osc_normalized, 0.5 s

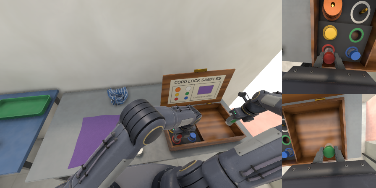R 325 -597 937, 13 0 -99, -4 -100 0, 33. L 299 -272 882, 0 0 -100, 0 -100 0, 33. Base. Head -8 47. Camera 51 -15 1545, 67 -9 -73, -14 -99 0

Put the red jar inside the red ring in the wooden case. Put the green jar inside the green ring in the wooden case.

[-0.020, -0.059, 0.001, 0.007, -0.001, 0.031, 0.51, -0.003, 0.001, -0.011, 0.000, 0.000, 0.000, 0.51, 0.000, 0.000, 0.000, 0.000, 0.000]
